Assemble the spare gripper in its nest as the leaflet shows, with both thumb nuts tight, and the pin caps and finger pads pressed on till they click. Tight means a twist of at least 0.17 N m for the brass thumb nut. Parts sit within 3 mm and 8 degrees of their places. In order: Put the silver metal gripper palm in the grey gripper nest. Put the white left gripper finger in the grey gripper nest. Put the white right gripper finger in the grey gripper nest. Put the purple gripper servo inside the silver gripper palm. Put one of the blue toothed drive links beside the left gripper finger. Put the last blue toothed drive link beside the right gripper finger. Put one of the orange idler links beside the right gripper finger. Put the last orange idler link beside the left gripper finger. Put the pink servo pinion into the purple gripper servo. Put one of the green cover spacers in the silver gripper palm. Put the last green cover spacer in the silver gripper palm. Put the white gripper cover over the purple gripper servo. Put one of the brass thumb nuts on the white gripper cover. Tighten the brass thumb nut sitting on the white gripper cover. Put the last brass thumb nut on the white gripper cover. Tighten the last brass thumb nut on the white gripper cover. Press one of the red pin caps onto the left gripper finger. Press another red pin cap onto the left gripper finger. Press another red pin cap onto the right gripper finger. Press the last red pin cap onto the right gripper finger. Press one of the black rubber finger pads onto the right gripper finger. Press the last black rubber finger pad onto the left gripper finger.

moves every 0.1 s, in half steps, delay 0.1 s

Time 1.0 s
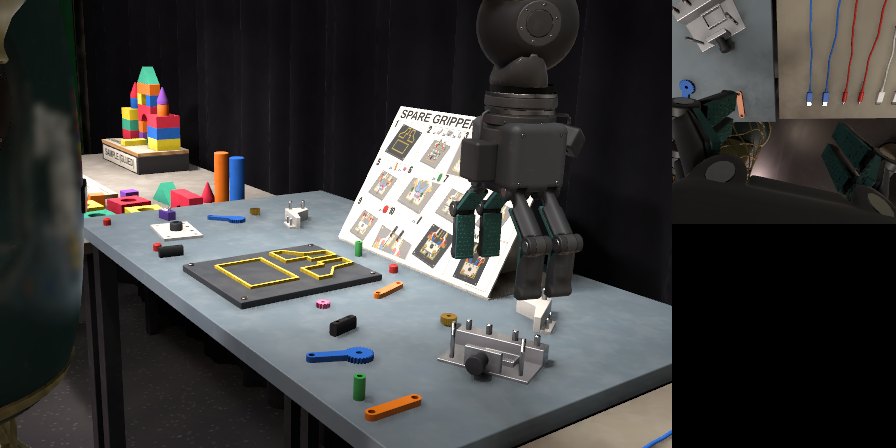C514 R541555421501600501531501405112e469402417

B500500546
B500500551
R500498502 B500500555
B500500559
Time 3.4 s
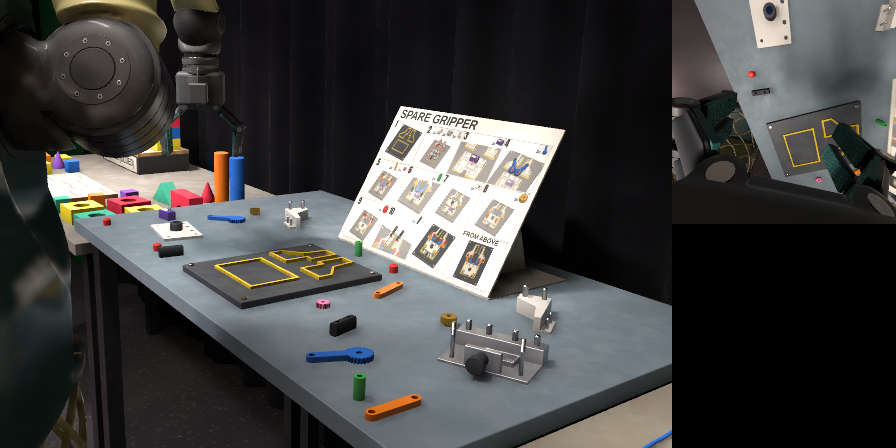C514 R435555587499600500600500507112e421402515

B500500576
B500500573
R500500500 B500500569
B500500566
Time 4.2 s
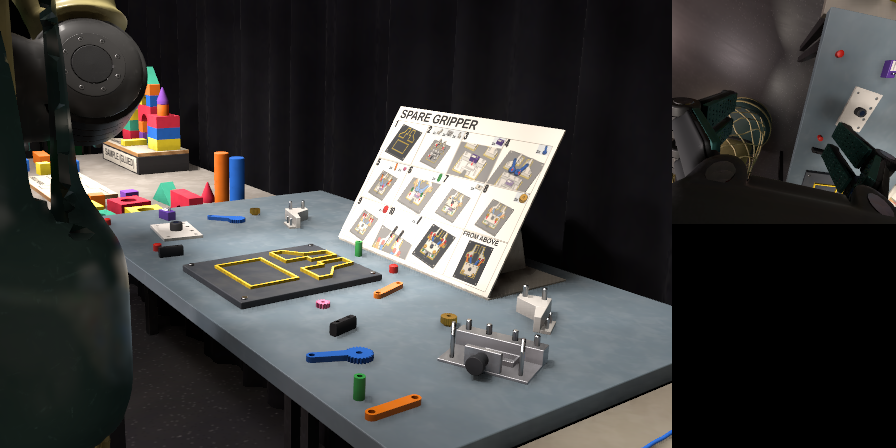C514 R368555595499600500588500547112e385402524

B500500546
B500500542
B500500536
B500500531
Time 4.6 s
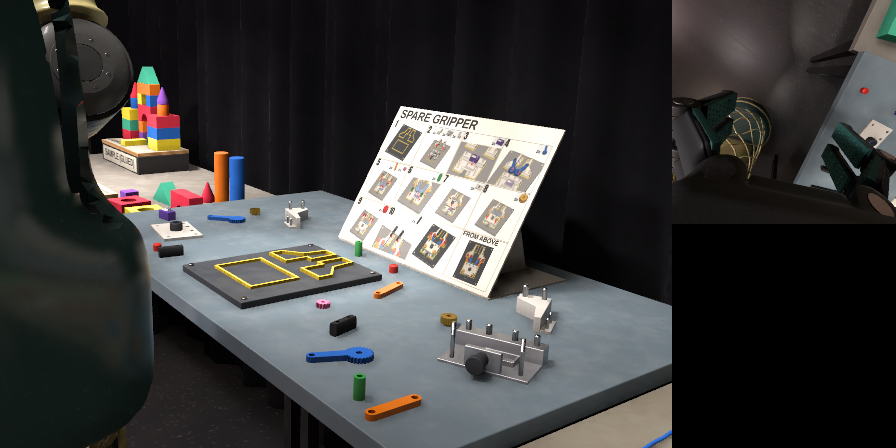C514 R346555591499600500580500560112e372402524

B500500526
B500500521
R502500500 B500500516
B500500510
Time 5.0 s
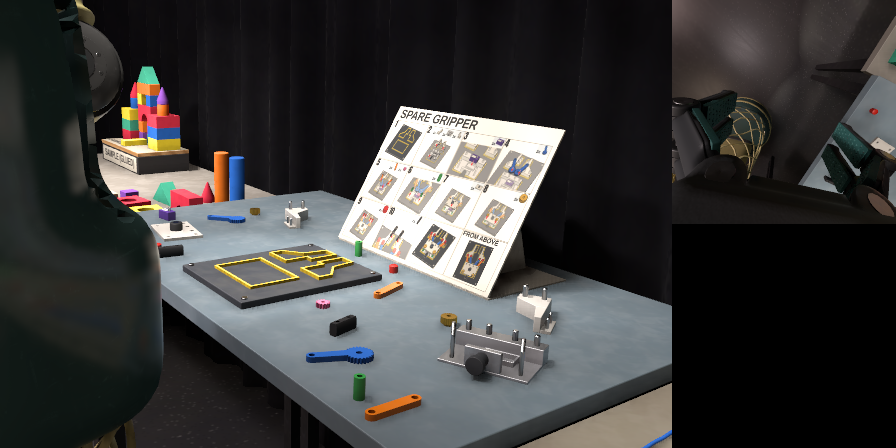C514 R333555588499600500575500566112e365402523

R502498500 B500500505
B504500501
B514500500
R498502502 B527500499
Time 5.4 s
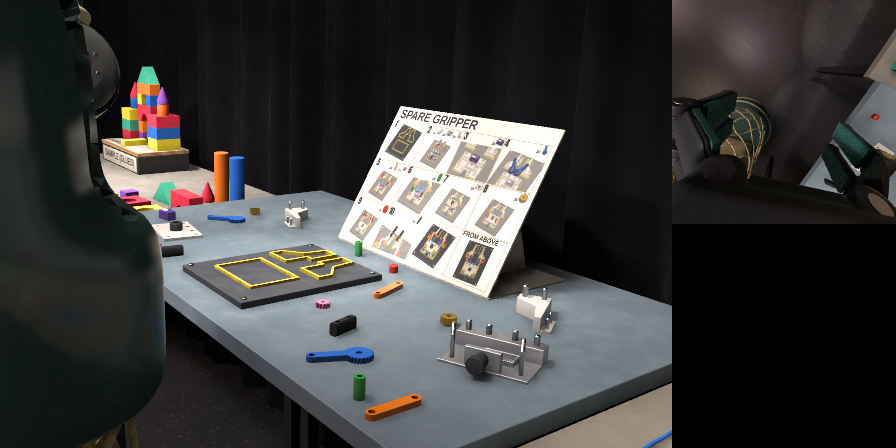C514 R330555587499600500574500567112e363402523

B539500499
B548500499
B555500499
B561500499
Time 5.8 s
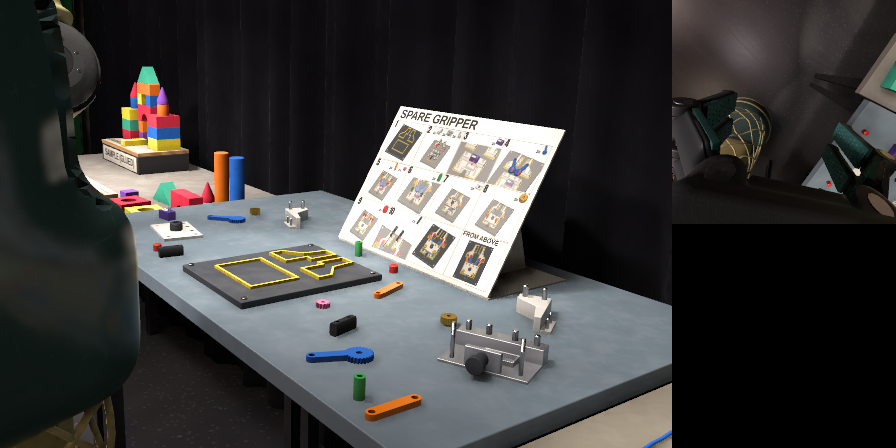C514 R320555599499600500574501567112e353402535

B563500500
B563500500
B559500500
B552500500
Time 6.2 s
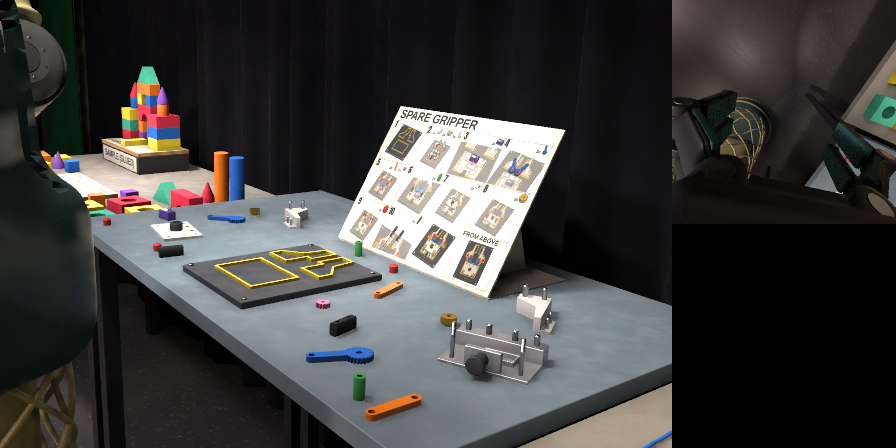C514 R304556617499600500574501567112e335402554

B543500500
B533500499
B520500500
B508500499
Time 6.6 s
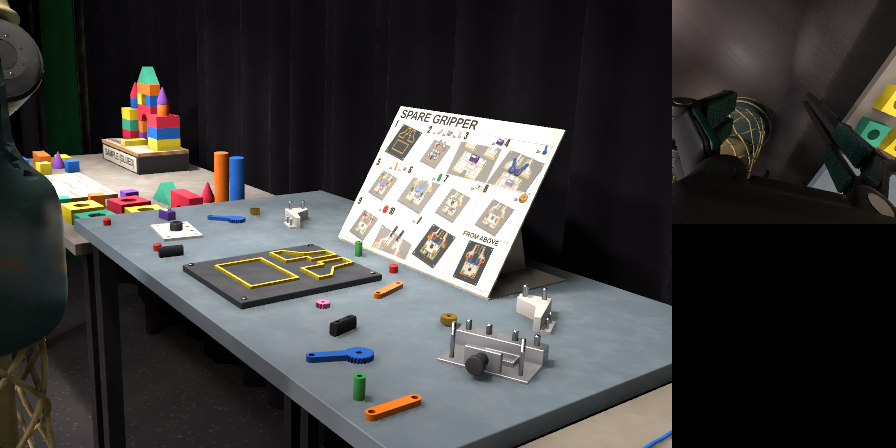C514 R289556633499600500574501567112e322402568

B501500496
B499500490
B499500483
B500500475
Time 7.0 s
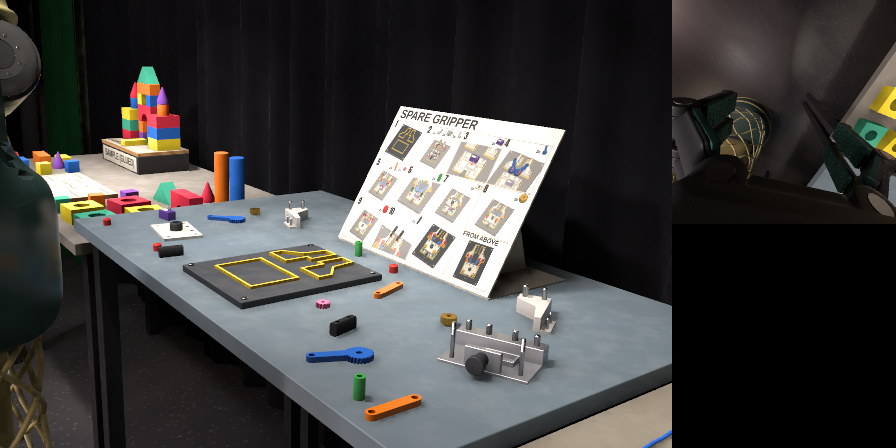C514 R290555635499600500575500566112e322402570

R502500500 B500500469
B499500463
B499500457
B500500451
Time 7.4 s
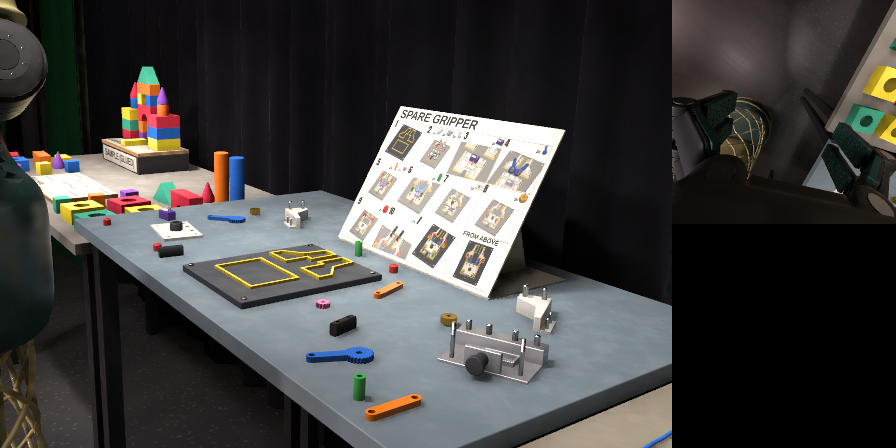C514 R304555639499600500581500559112e330402571

R502500500 B500500446
B500500441
B500500436
B500500432
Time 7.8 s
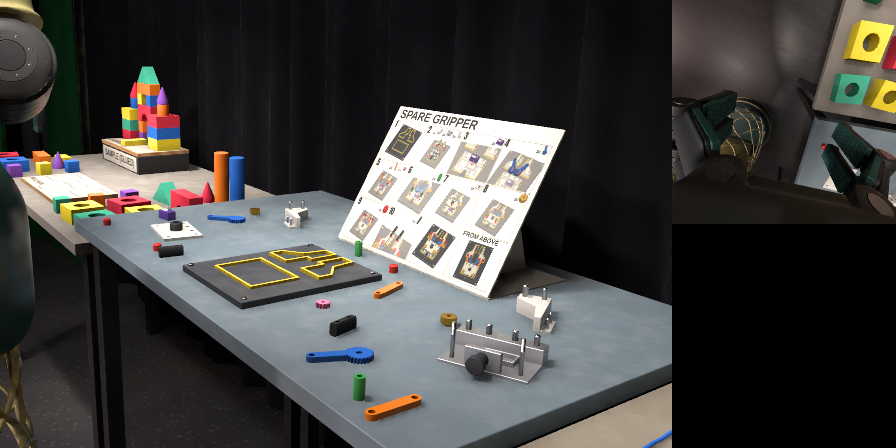C514 R330556643499600500589501545112e345402572

B500500427
B500500424
B500500422
R500498498 B500500419
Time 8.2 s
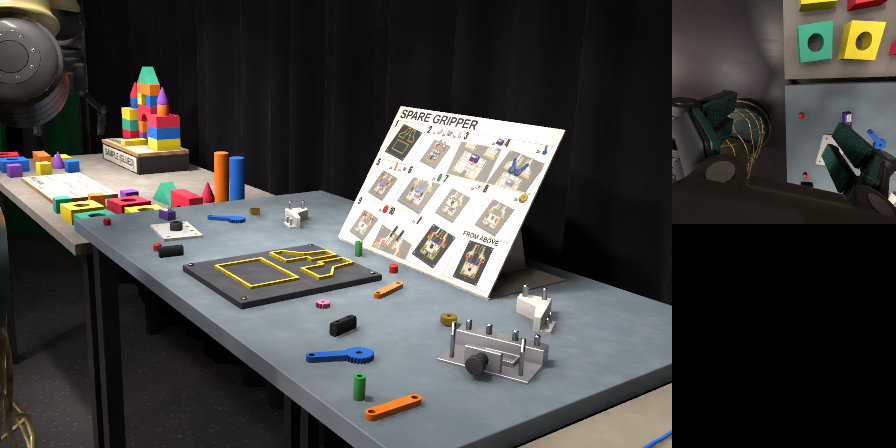C514 R364555641499600500597501525112e364402569

B500500417
R500500498 B500500416
B500500416
B500500415
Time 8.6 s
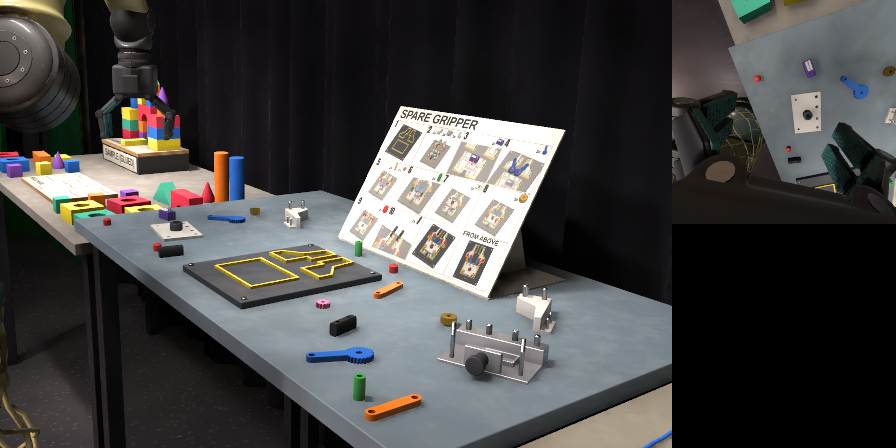C514 R403555630499600501600501500112e384402560

B500500416
B500500416
B500500418
B500500420
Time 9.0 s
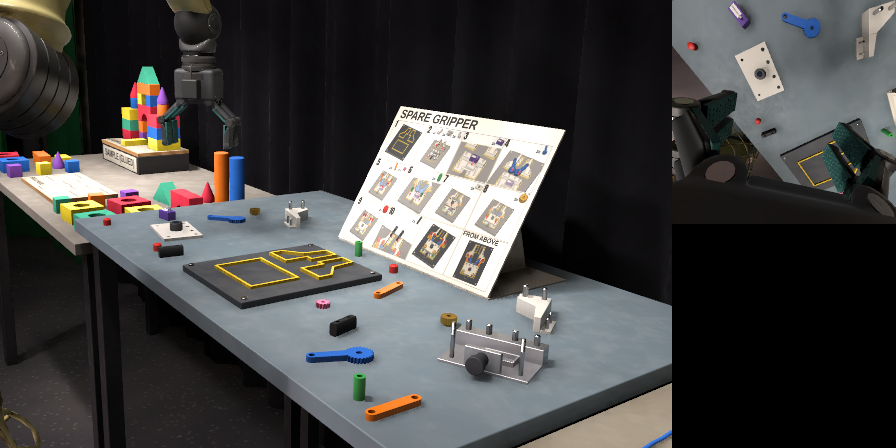C514 R438556609499600501597501475112e402402546

B500500422
B500500425
B500500429
B500500434
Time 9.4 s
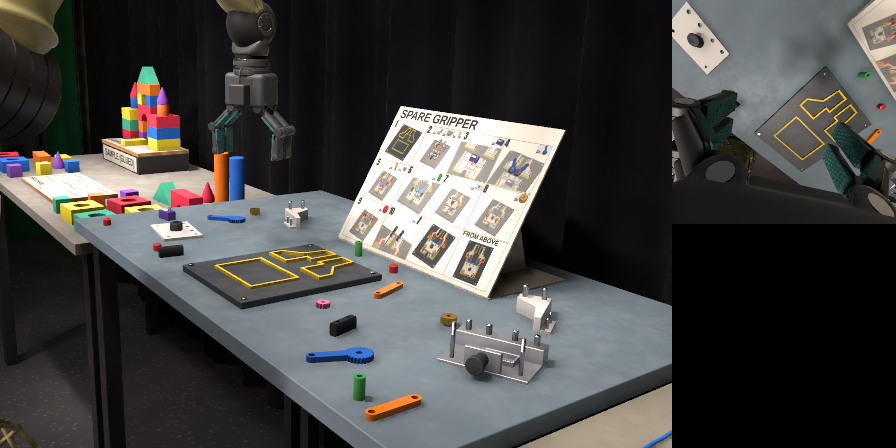C514 R465555582500600501588501453112e415402529

B500500437
B500500442
R500500502 B500500448
B500500454
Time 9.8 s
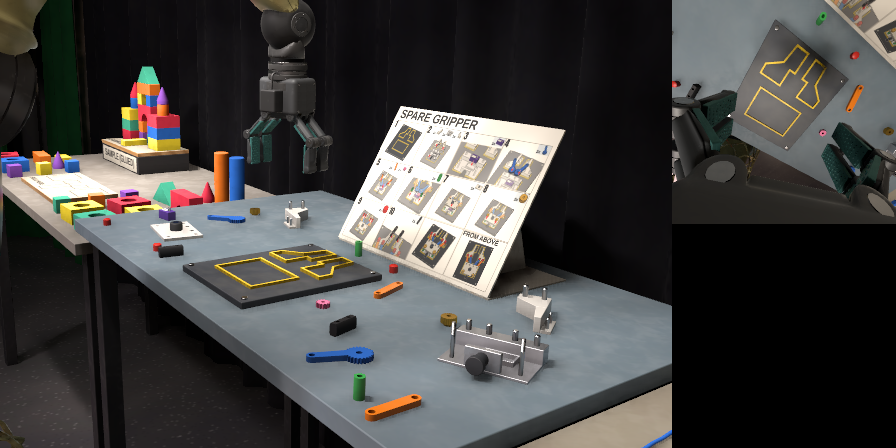C514 R481555556500600501577501437112e422402514

B500500458
R498498502 B500500464
B500500471
B500500478
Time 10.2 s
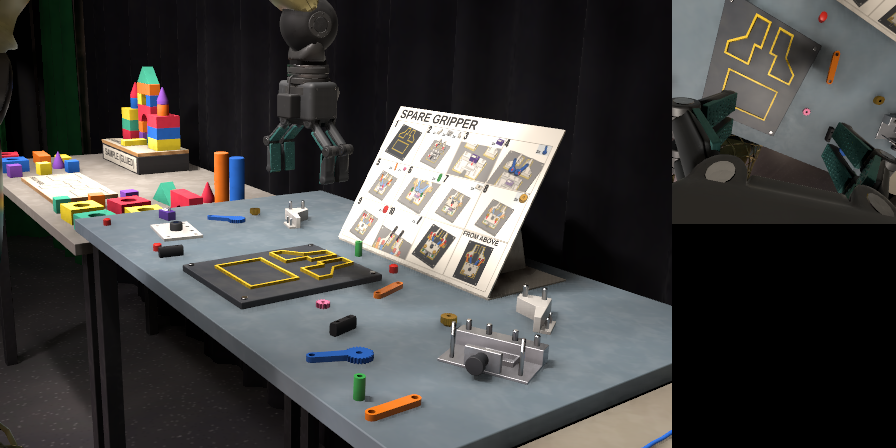C514 R489555537500600501569501427112e426402503

R500500502 B500500485
R499500504 B500500491
hold
hold
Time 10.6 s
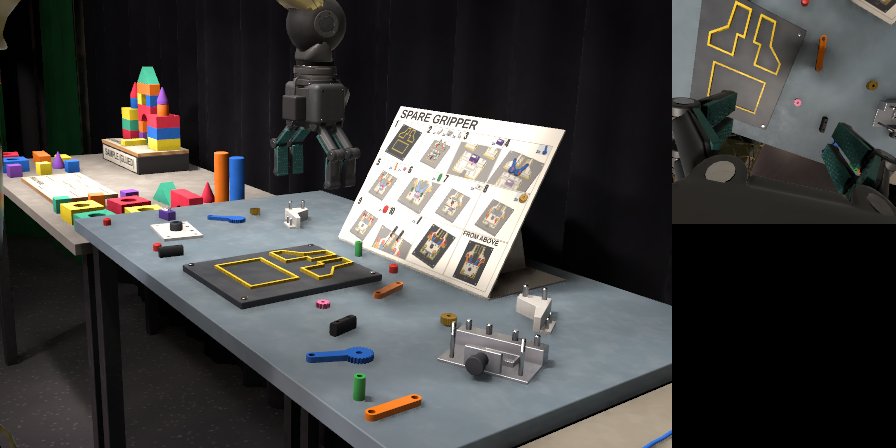C514 R492555530500600501565501424112e426402499

hold
hold
R512504490500506500497
R526508478500516500487
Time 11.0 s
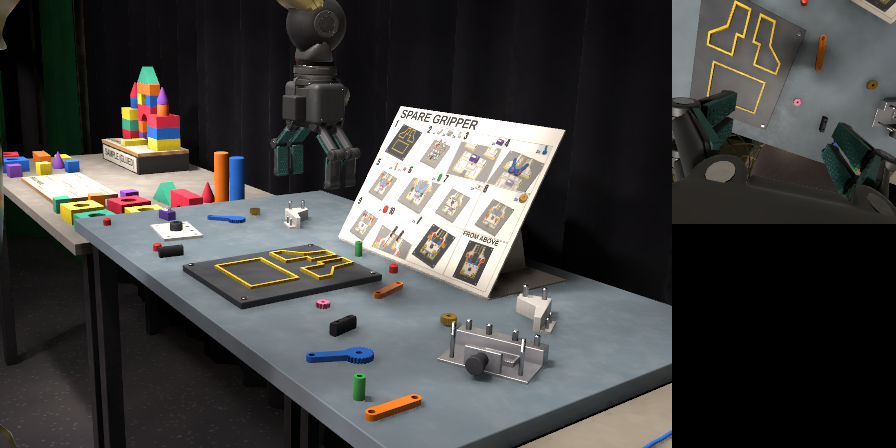C514 R492555530500600501565501424112e426402499

R550516462500528500500
R571522446500540500488
R583524434500548500500
R588526429500552500487
